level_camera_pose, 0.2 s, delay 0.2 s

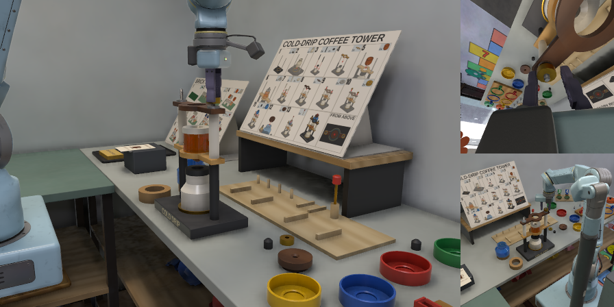R -36 61 809, 0 100 0, 22 0 98, 34. Camera 1146, 0 21 98, 100 0 0
R491515452500600500522500598034

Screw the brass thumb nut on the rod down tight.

R491515453500600500522500598019
